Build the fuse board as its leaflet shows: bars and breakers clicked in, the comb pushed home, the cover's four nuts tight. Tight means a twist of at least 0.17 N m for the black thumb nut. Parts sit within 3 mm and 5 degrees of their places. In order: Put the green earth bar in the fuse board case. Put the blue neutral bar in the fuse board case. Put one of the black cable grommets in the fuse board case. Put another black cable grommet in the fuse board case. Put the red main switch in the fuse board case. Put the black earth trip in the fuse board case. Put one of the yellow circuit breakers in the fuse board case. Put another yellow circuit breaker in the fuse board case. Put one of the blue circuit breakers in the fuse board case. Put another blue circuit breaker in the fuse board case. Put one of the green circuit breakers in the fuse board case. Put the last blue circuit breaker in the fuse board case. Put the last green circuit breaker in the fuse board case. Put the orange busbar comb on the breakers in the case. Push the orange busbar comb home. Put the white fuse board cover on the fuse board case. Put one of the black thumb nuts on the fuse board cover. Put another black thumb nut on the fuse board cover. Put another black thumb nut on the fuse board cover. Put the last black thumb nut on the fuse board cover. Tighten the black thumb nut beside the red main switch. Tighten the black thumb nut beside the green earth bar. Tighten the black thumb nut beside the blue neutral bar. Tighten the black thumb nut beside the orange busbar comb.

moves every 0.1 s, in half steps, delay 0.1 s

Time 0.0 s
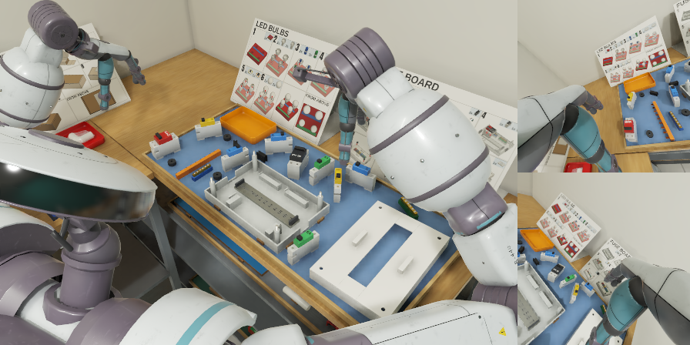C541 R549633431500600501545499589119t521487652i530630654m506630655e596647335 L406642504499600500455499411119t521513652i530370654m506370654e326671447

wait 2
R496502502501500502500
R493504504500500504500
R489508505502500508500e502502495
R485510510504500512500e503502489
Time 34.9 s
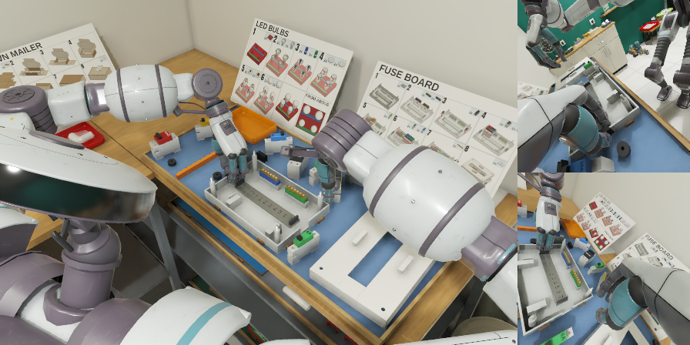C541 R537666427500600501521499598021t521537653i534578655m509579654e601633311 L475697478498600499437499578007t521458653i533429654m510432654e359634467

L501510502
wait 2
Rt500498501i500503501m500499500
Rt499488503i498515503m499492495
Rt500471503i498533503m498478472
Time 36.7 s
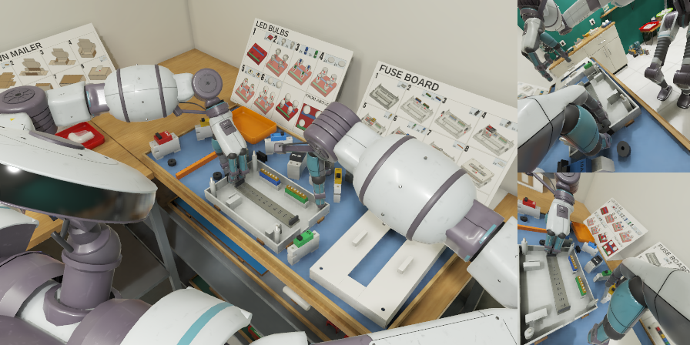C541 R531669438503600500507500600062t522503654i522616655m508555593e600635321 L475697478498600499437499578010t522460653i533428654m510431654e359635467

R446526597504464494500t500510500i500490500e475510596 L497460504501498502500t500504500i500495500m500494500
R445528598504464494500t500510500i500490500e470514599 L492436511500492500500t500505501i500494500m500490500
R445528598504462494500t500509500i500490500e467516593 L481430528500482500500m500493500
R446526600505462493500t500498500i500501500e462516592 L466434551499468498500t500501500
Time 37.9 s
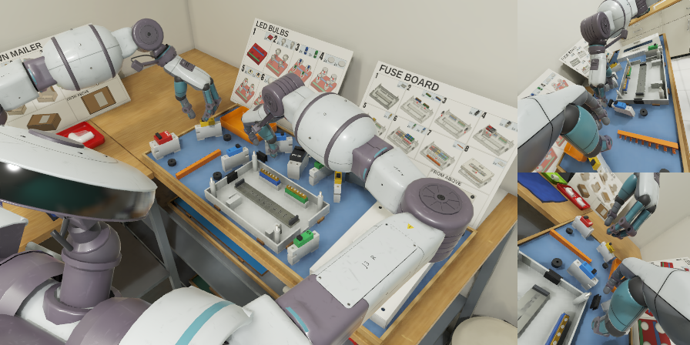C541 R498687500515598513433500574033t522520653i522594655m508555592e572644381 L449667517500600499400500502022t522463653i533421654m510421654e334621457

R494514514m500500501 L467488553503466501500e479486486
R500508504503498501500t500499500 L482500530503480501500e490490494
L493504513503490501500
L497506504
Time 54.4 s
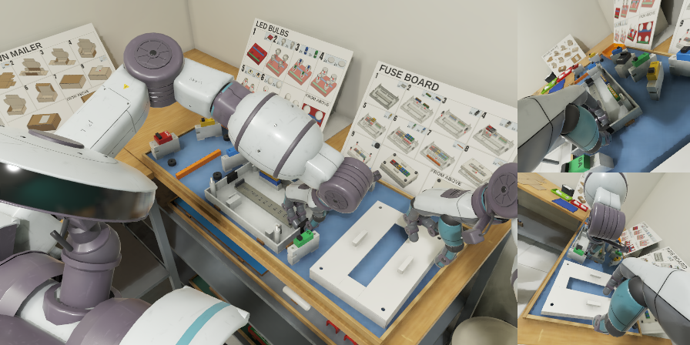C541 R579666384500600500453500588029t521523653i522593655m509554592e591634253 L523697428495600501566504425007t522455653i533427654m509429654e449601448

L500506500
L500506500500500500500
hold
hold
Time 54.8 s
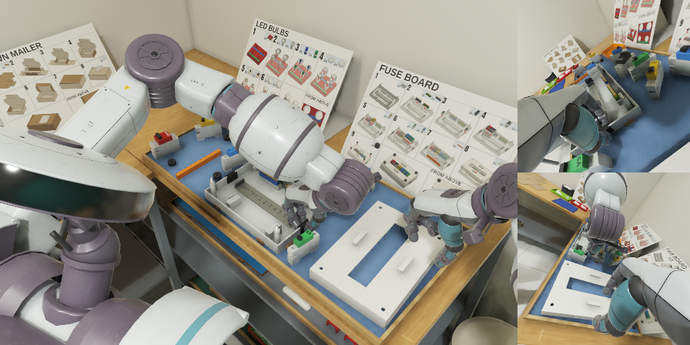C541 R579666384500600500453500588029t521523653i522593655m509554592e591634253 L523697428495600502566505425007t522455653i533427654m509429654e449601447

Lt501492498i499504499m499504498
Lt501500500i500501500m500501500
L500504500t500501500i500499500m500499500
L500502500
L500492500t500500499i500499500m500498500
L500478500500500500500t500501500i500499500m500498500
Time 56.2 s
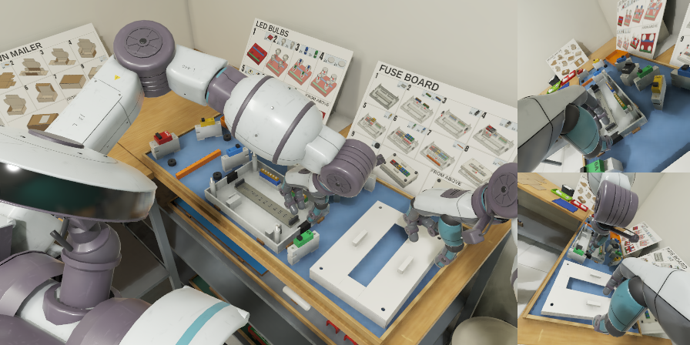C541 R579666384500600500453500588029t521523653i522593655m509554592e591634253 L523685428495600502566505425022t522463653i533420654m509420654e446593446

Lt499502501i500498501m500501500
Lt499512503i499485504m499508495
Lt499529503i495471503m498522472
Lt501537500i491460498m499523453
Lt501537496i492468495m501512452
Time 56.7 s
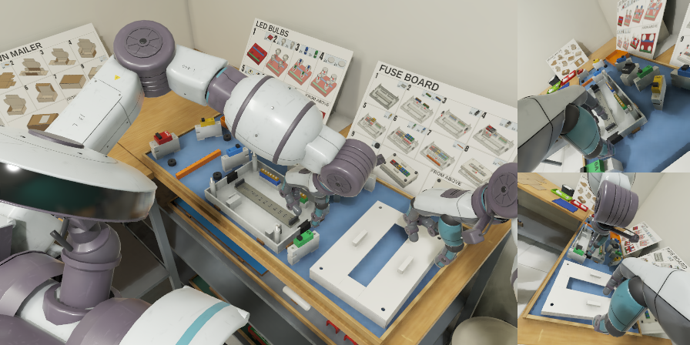C541 R579666384500600500453500588029t521523653i522593655m509554592e591634253 L523685428495600502566505425046t520484656i530397658m507439634e446593446

Li494481496m501503473
Li496493498m500502490
Lm500500495
Li499500500
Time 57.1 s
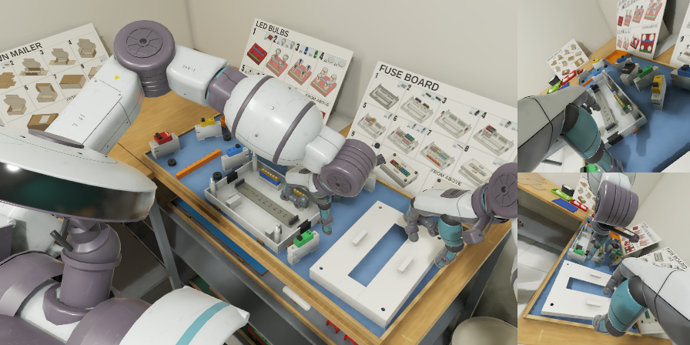C541 R579666384500600500453500588029t521523653i522593655m509554592e591634253 L523685428495600502566505425084t521513652i522371653m508447596e446593446

L498494501t500493501i500503501
L496484505500502500500t500489501i500506502
L483474515500510500500t500492501i500509502
L465470532500518500500t500495500i500507501
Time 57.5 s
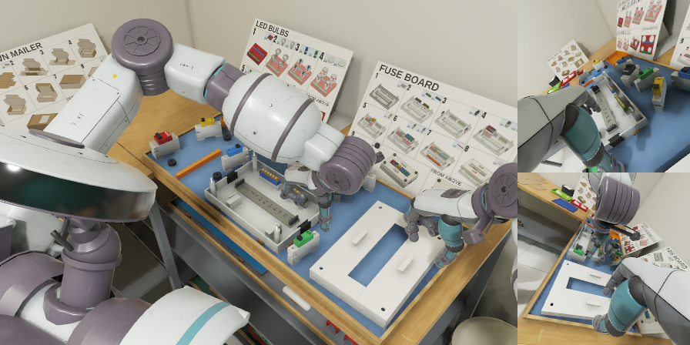C541 R579666384500600500453500588029t521523653i522593655m509554592e591634253 L522683429495600502565505424074t522505653i521375654m508446593e445592446

L441474551499526498500t500496500i500504500
L422486567499536498500i500503499e384476541
L411494577499542498500i500503500e366480542
L410496578499542498500t500494501i500504501m500500499e356488538
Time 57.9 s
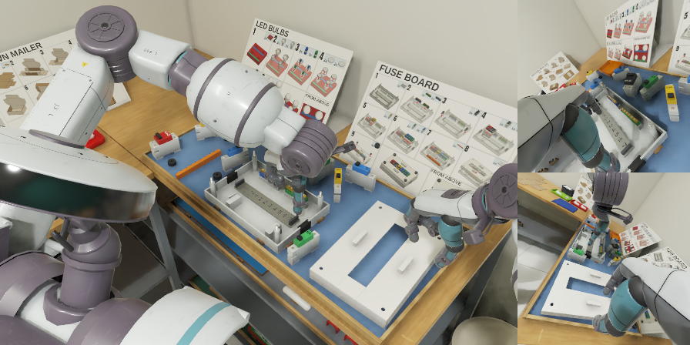C541 R579666384500600500453500588029t521523653i522593655m509554592e591634253 L506679443496600502542504410065t522500653i522383655m508446593e420586455

L410496578499542498500t500499500i500501500m501500500e347494531
L410498578500544500500e339502524
L410496578500544500500e335510515
L410496578499542498500m499500500e330520506
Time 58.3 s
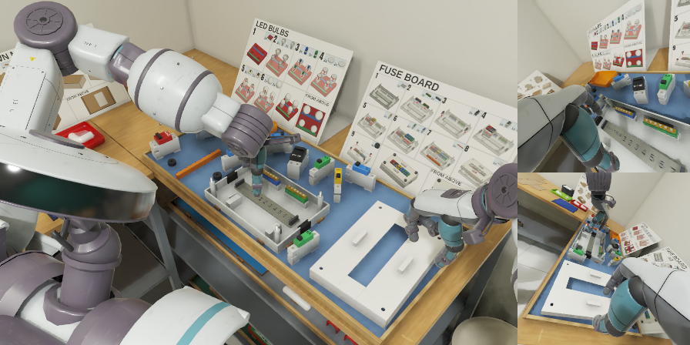C541 R579666384500600500453500588029t521523653i522593655m509554592e591634252 L487678459497600502511503401063t522499653i522385655m509446593e387587460

L410496578499542498500e325528496
L410498578499542498500e330538484
L410498578497542499500e333544473
L411496580497542499500e342552464
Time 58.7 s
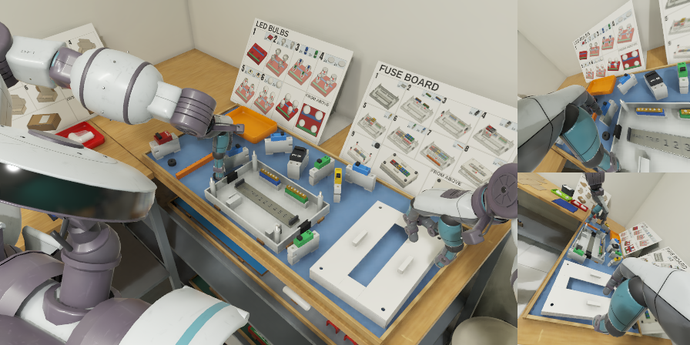C541 R579666384500600500453500588029t521523653i522593655m509554592e591634252 L467677476498600502479501402063t522499653i522384655m508446593e351594457

L411498580499542498500e349574460
L411498577499542498500e360600459
L412498579499542498500e381596456
L411498580497542499500e399582453
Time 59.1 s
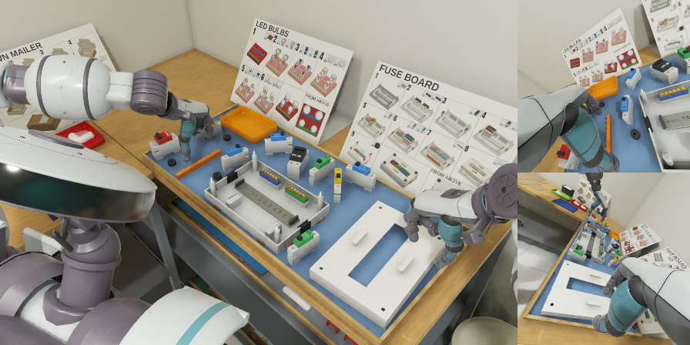C541 R579666384500600500453500588029t521523653i522593655m509554592e591634252 L451677490498600501453501412063t522499653i522384655m508446593e328607451

L411498580497542499500
L411498580499542498500
L415500575499540498500
L426506565500534500500
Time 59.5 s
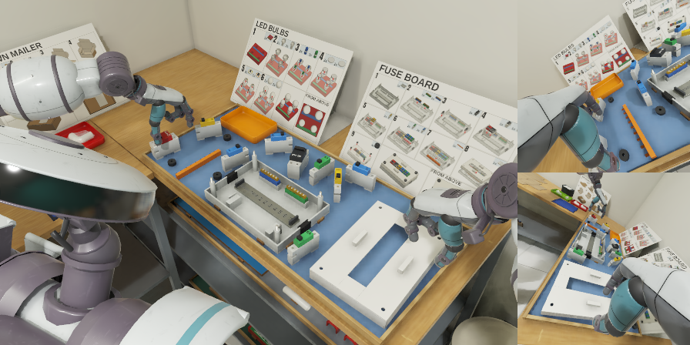C541 R579666384500600500453500588029t521523653i522593655m509554592e591634253 L429677508499600500426500433064t522499653i522384655m508446593e308622439

L445510551500526500500e485512488
L468512530500516500500e495502496
L487510514500508500500
L496506505
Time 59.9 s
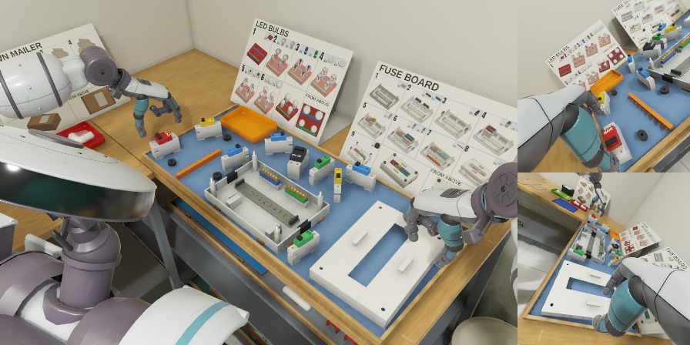C541 R579666384500600500453500588029t521523653i522593655m509554592e591634253 L421679515499600500417500444064t522499653i522384655m508446593e306623438

R500500500
hold
hold
L502506499
L500514500
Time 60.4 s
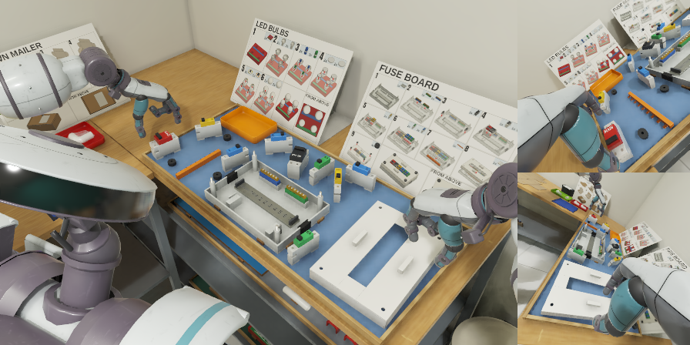C541 R579666384500600500453500588029t521523653i522593655m509554592e591634253 L421679516499600500417500444064t522499653i522384655m508446593e306624437

L500526500498500501500
L500536500
L500544500
L500544500t500498500i500502500
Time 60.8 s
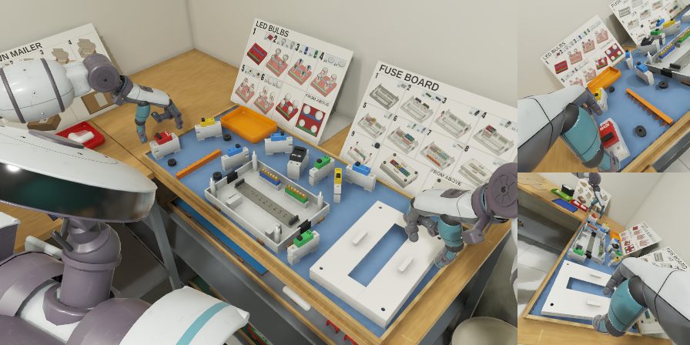C541 R579666384500600500453500588029t521523653i522593655m509554592e591634253 L421686516499600500417499444064t522499653i522384655m508446593e306625438

L500534500t500494500i500505500
L500522500t500491500i500508500
L500512500t500490500i500510500
Lt500496500i500505500
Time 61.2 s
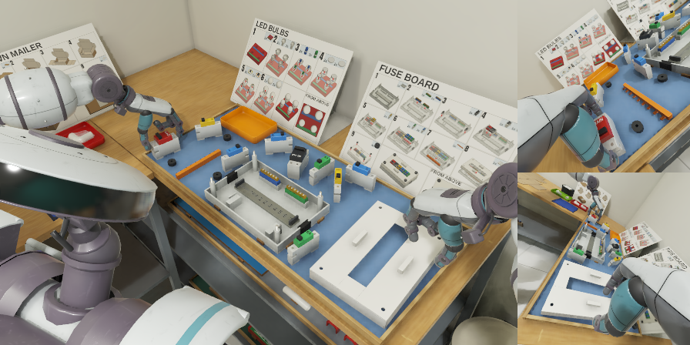C541 R579666384500600500453500588029t521523653i522593655m509554592e591634253 L421692516499600500417499444052t522492653i522392655m508446593e306627438

L500500500t500497500i500503500
Lt500488500i501512500m501500497
Lt501478499i502521499m501501496
Lt501475498i502524498m500500496
Lt501474498i502525498m500500496
Lm500500496
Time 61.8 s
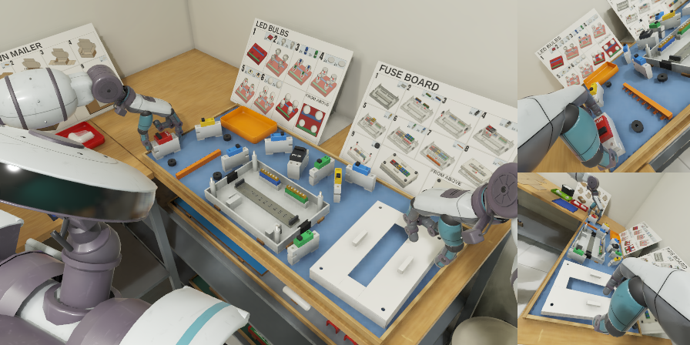C541 R579666384500600500453500588029t521523653i522593655m509554592e591634253 L421692515499600500417499444050t522490653i522394655m509446588e306627438

L500498500m500500496
L500490500m500500496
L500478500
L500458500m500500496e501486497
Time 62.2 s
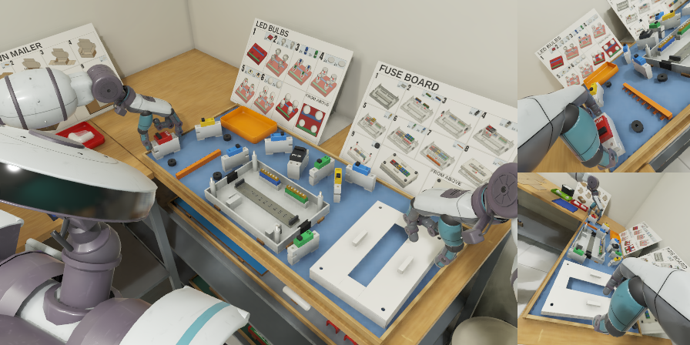C541 R579666384500600500453500588029t521523653i522593655m509554592e591634253 L421691516499600500417499444050t521490653i521394654m509446583e306627438

L500440500e502480499
L502432499e502480499
L504432495m500498498
L519442484500498500500
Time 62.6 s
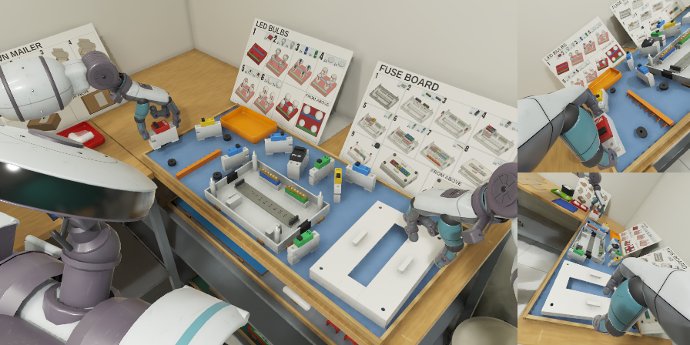C541 R579666384500600500453500588029t521523653i522593655m509554592e591633253 L421679515499600500417499444050t521490653i521394654m509446580e306623438

L538456469500496500500
L563476452501494502500
L583488437501494502500e532476524
L592496430500494500500e539472527
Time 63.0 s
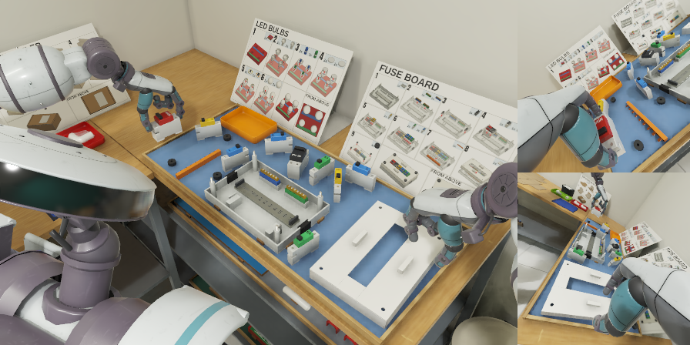C541 R579666384500600500453500588029t521523653i522593655m509554592e591633253 L429671510499600500419499442051t521490653i521394654m509444578e309621440

L593498427500494500500e548472532
L595500427500494500500e557472536
L595500427500492500500e565472539
L595500427500492500500e569470539
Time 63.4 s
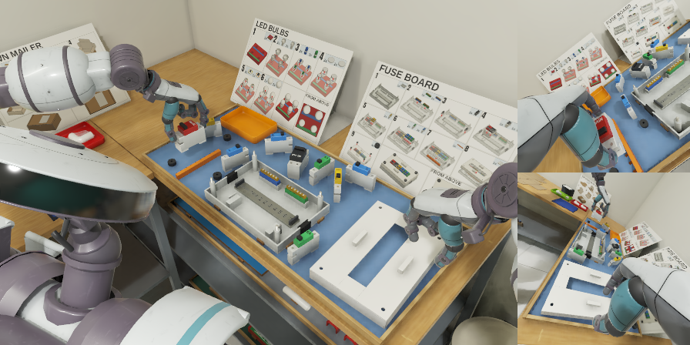C541 R579666384500600500453500588029t521523653i522593655m509554592e591634253 L451671493498600500422499437051t521490653i521394654m509444578e322613449

L595500427500494500500e578468539
L595500427500494500500e584466538
L591500428500494500500e590468535
L582508436500494500500
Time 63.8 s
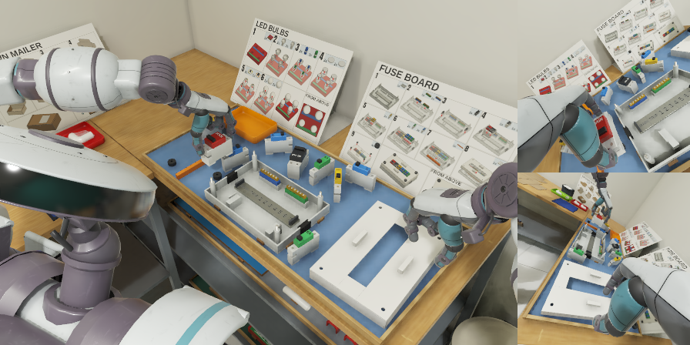C541 R579666384500600500453500588029t521523653i522593655m509554592e591633253 L472671477498600500426499433051t521490653i521394654m509444578e340606457

L566520448500494500500
L542536467
L520546483e529512512
L506542495
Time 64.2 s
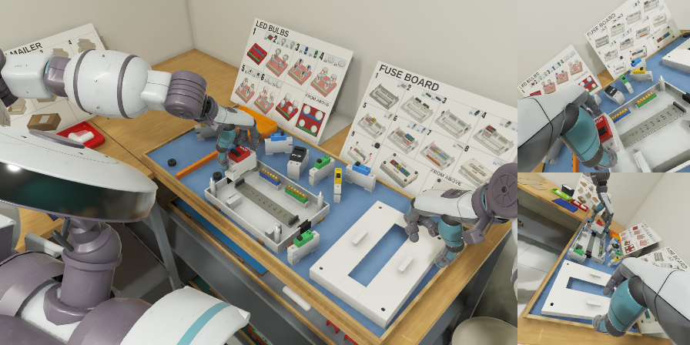C541 R579666384500600500453500588029t521523653i522593655m509554592e591634253 L484675468497600500428498431051t521490653i521394654m509444578e351606461

L502528499
L500514500
hold
hold
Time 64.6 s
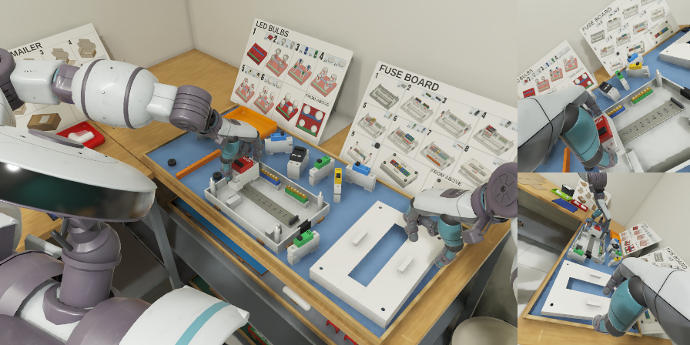C541 R579666384500600500453500588029t521523653i522593655m509554592e591634253 L485682467498600500428498431051t521490653i521394654m509444578e353608462

hold
L500500500500502500500
L501502502500504500500
L499506503
L499510503
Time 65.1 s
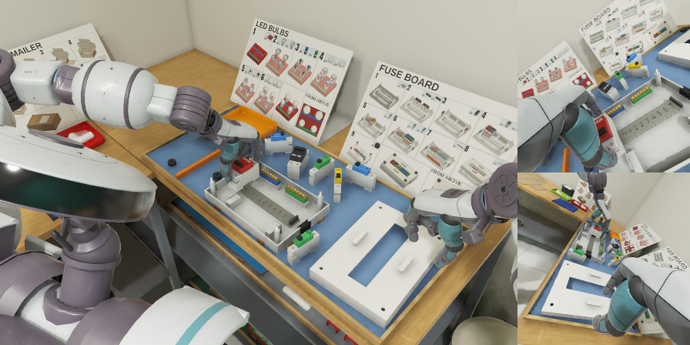C541 R579666384500600500453500588029t521523653i522593655m509554592e591634253 L485683468498600500427498432051t521490653i521394654m509444578e352609462

L500520500
L502526499
L502530499e505514504
L500530500e502512504
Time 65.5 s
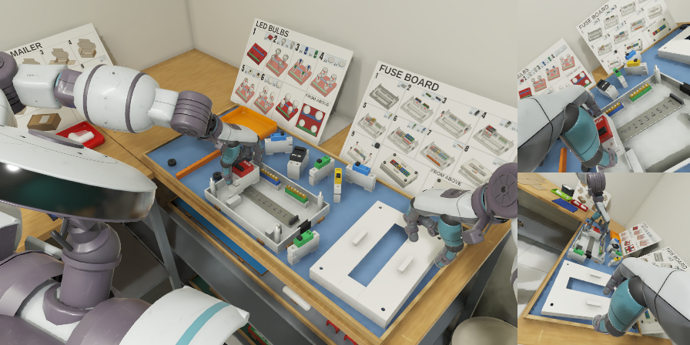C541 R579666384500600500453500588029t521523653i522593655m509554592e591634253 L485688468498600500427498432051t521490653i521394654m509444578e353612463

L497522499e501508502
L499512498e501506502
L500506500
L500498500
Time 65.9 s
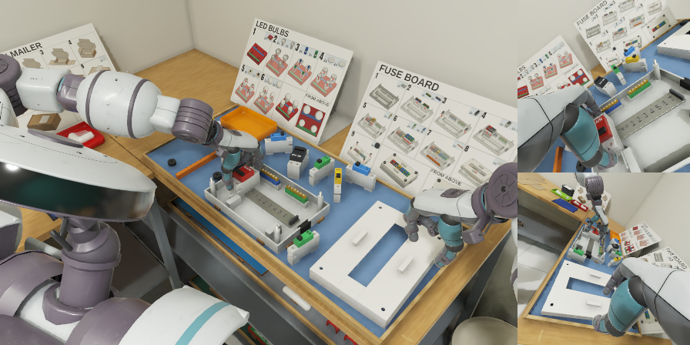C541 R579665384500600500453500588029t521523653i522593655m509554592e591633253 L485691468498600501427499432051t521490653i521394654m509444578e353613463

L498496501
L498494501
hold
L500494500
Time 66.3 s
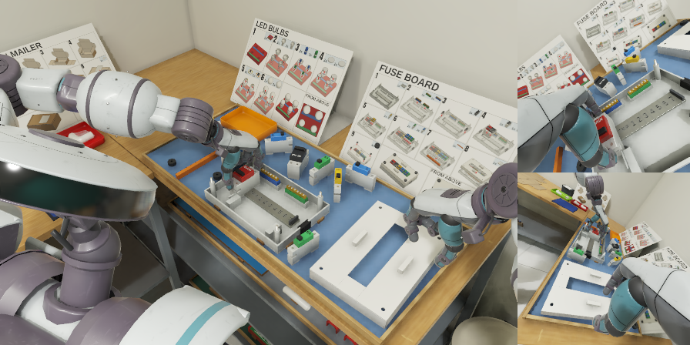C541 R579666384500600500453500588029t521523653i522593655m509554592e591633253 L485690468498600500427498432051t521490653i521394654m509444578e353613463

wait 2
L500500500
L500506500
L499508498
L499510498t501481499i502519499
L500508500t501494500i501507500
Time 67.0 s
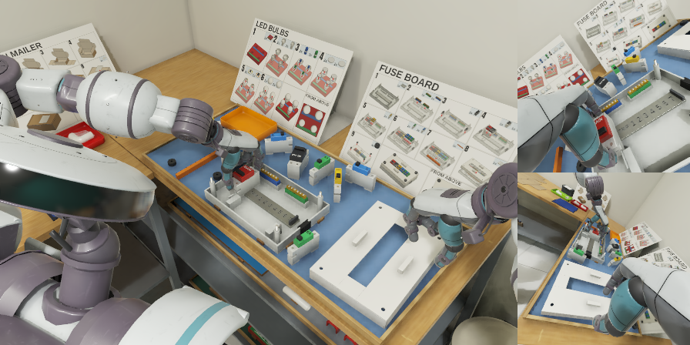C541 R579666384500600500453500588029t521523653i522593655m509554592e591633253 L485691468498600501427499432051t521490653i521394654m509444578e353613463

L500502500t500501500i501500500e497492499
L499488498i500499500e496488497
L499470498t500501500e495484496
L504442503500498500500i499500500e496468493
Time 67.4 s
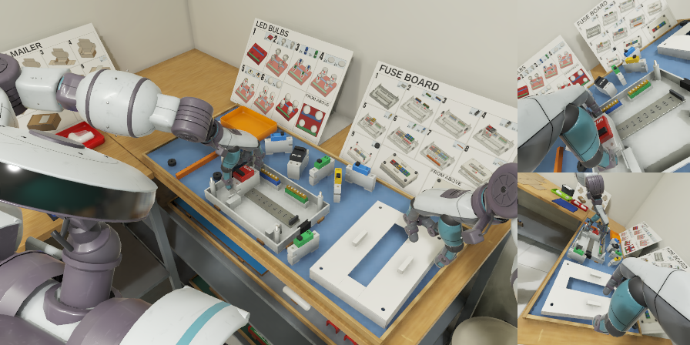C541 R579666384500600500453500588029t521523653i522593655m509554592e591634253 L485689468498600500427498432054t521492653i521392654m509444578e353612463

L512426505500496500500t500503500i500498500m500500501e508464494
L535434516500490500500t500506500i500494500m500501506e537466501
L561454532500482500500t500507500i500493500m500500507e570468509
L586478546500474500500m500500507e598474515
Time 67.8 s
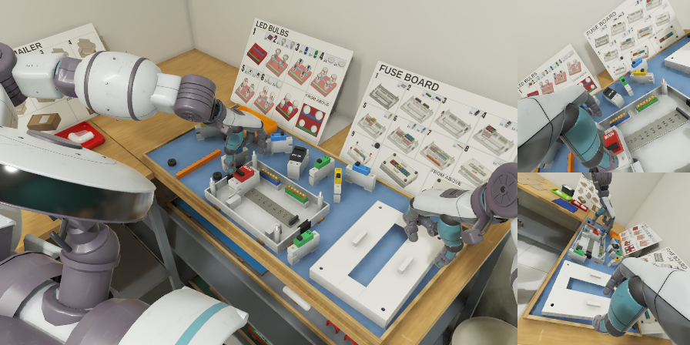C541 R578665384500600500453500588029t521523653i522593655m509554592e591634253 L491674472498600500432499427062t521498653i521386654m509445584e360604463

L602494553500470500500t500502500m500500507e618484516
L607500555502468499500m500501506e625490512
L603504555504468498500m500501505e623498507
L584512545504474498500e606502502
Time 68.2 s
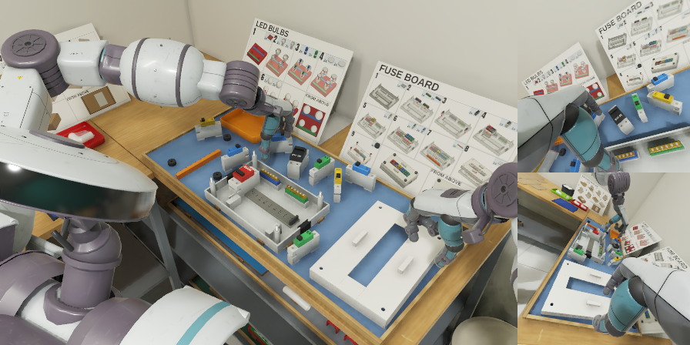C541 R579666384500600500453500588029t521523653i522593655m509554592e591633253 L513674483498600499450498413064t521500653i521385654m509445592e386601465

L562524533502480499500
L537526519504488498500
L514526509
L502514504
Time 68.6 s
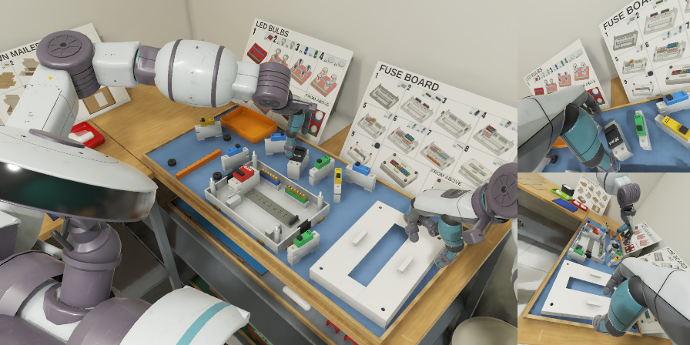C541 R579666384500600500453500588029t521523653i522593655m509554592e591633253 L522679488498600500459499409064t521500653i521385654m509446593e397604466

hold
hold
hold
L500508500
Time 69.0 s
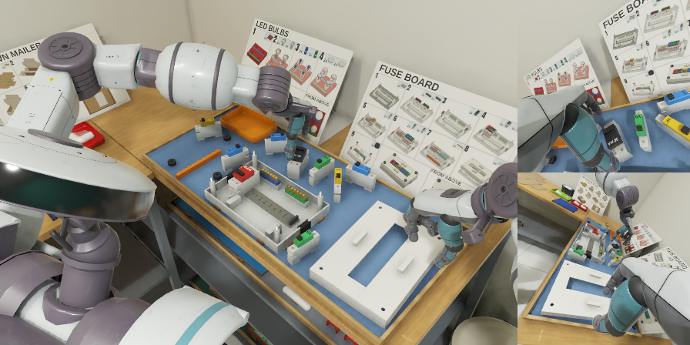C541 R579666384500600500453500588029t521523653i522593655m509554592e591633253 L522679488499600500459500409064t521500653i521385654m509446593e397604466

L500516500
L500528500500498500500
L500536500e508514503
L503544501e508514503
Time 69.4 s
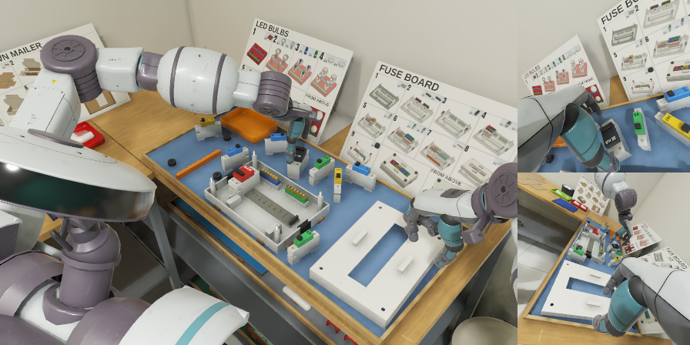C541 R579666384500600500453500588029t521523653i522593655m509554592e591634253 L522685488499600500460500408064t521500653i521385654m509446593e398607466

L503542501t500499500i500502500
L500534500t500495500i500506500
L498524501t500492500i500509500
Lt500490500i500510500
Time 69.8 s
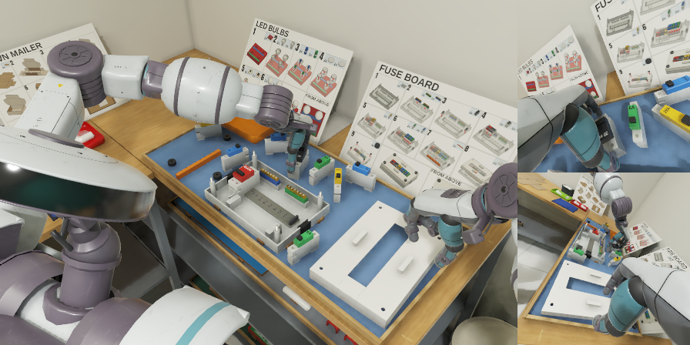C541 R579666384500600500453500588029t521523653i522593655m509554592e591633253 L522691488499600500460500408059t521497653i521389654m509446593e399610467

Lt500490500i500506500
L499500498t500498500i501505500
Lt501489500i502514500m500500497
L500500500t501480499i503523499m500501496
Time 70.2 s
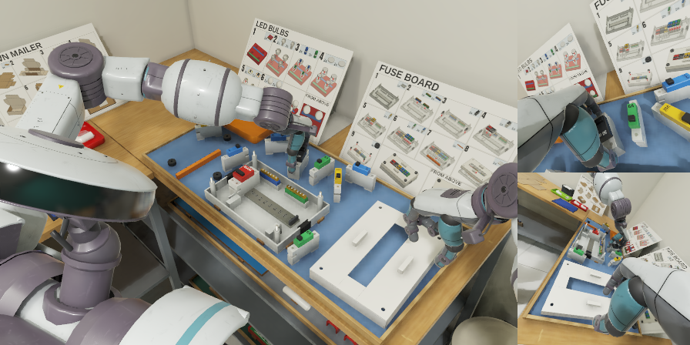C541 R579666384500600500453500588029t521523653i522593655m509554592e591633253 L522692488499600501460500408052t522492653i521394654m509446592e399611467

Lt501477499i502524499m500500496
Lt501474498i502526498m500500496
Lm500500496
L500498500m500500496
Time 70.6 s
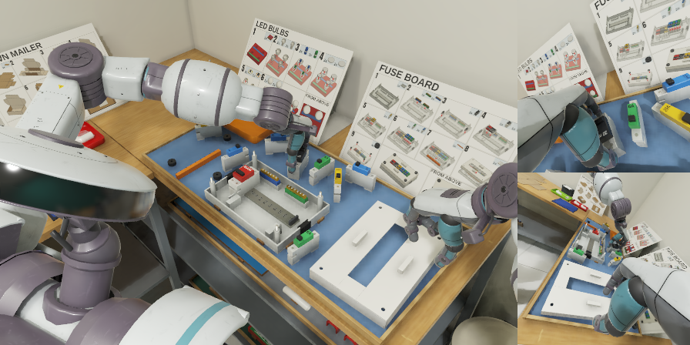C541 R579666384500600500453500588029t521523653i522593655m509554592e591633253 L522692488499600501460500408050t521491653i521395655m509446587e399611467

L500490500m500500496
L500476500
L500456500m500500496
L499440498e490470494
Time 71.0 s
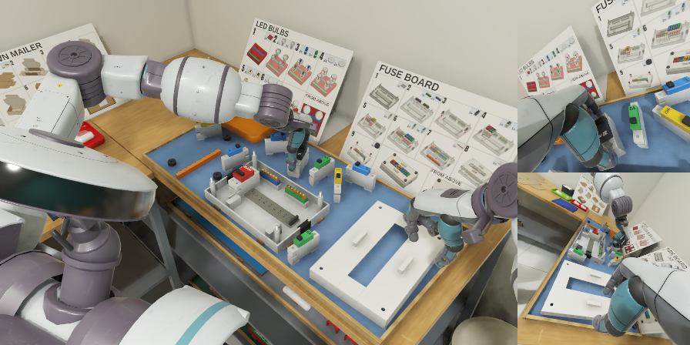C541 R579666384500600500453500588029t521523653i522593655m509554592e591633253 L522688488499600500460500408050t522491653i521395655m509446582e398609467

L499432498e491462491
L499430498498506501500m500498498e491464491
L495442496498518501500e475474495
L489456492500534500500
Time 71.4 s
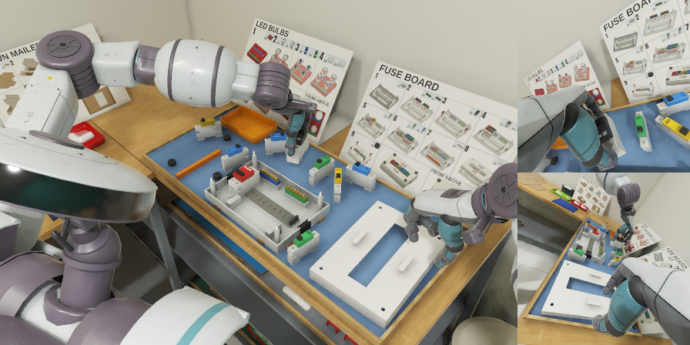C541 R579666384500600500453500588029t521523653i522593655m509554592e591634253 L522674488499600500454499411051t522491653i521395655m509444578e395602465

L481478485500552500500
L477490482499568498500e429522507
L477498481499576498500e429530507
L477498481499578498500e440534506
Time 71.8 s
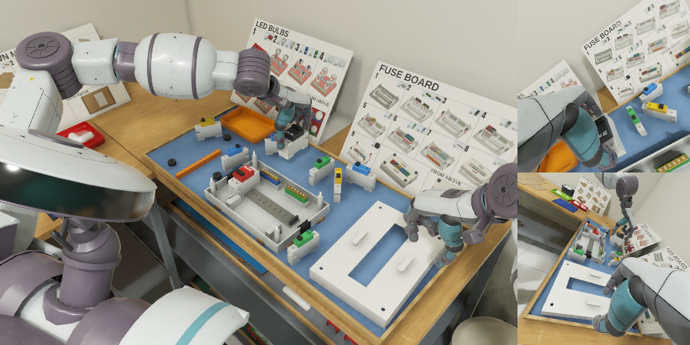C541 R579666384500600500453500588029t521523653i522593655m509554592e591633253 L518671484499600501420500441051t522491653i521395655m509444578e382605466

L476500479497576499500
L477500481497576499500
L477500481497574499500
L477500481498574501500e493552508
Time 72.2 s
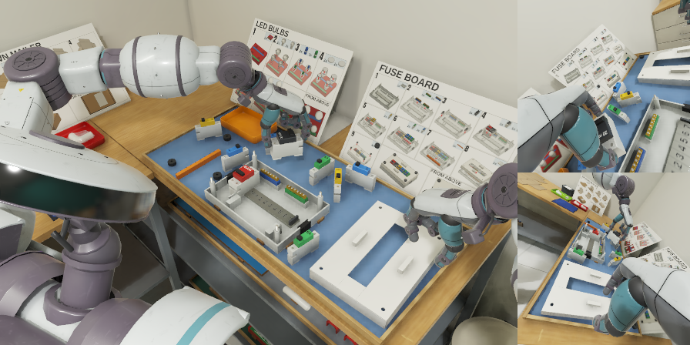C541 R579666384500600500453500588029t521523653i522593655m509554592e591634253 L513671479499600502400500492051t522491653i521395655m509444578e375615468

L477500481498576501500e506550508
L478500480498578501500e520548508
L477504478496578502500e533544508
L477500478496578502500e544534507
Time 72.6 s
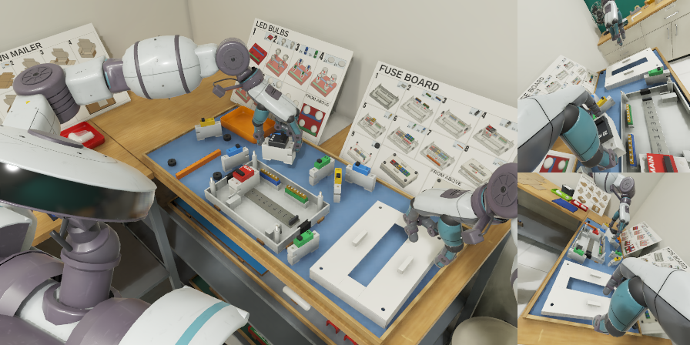C541 R579666384500600500453500588029t521523653i522593655m509554592e591633253 L509671476500600502409499541051t522491653i521395655m509444578e376623469

L477500478498580501500e547528505
L477500478499580503500e555518503
L477500478499578503500e562512502
L477502478500578504500e558508499
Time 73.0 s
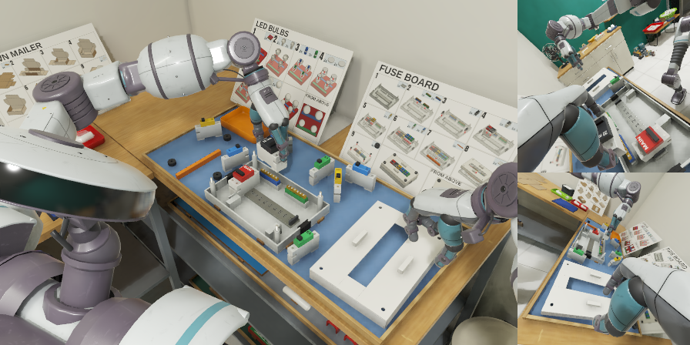C541 R579666384500600500453500588029t521523653i522593655m509554592e591634253 L504671471502600502446500584051t522491653i521395655m509444578e384629470

L477502478500578504500e560504498
L476500476500580504500e559500497
L477500478500580504500e558496495
L477500478500578504500e551484494
